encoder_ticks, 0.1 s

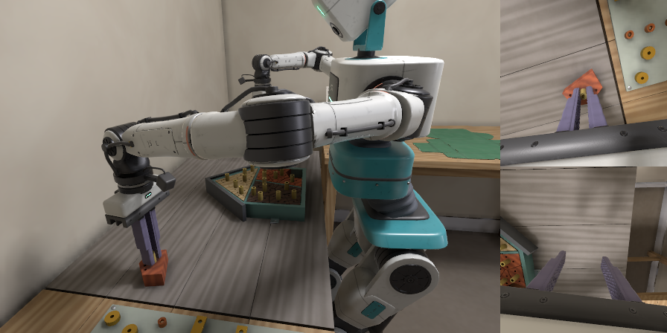R joints 131 71 -123 117 -76 90 54, 380 -341 149, 0 0 -100, -20 -98 0, 72. L joints 98 50 -108 76 98 -80 14, 541 362 51, 0 0 -100, 18 98 0, 13. Torso joints 330. Base. Camera 235 804 452, 17 -91 -38, -99 -16 -4
3536,2856,650,3381,1180,3072,2661,72,3167,2616,817,2910,3167,1140,2202,13,330,0,0,2048

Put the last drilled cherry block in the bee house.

3537,2856,650,3382,1180,3072,2661,72,3175,2618,821,2912,3169,1128,2203,0,330,0,0,2048
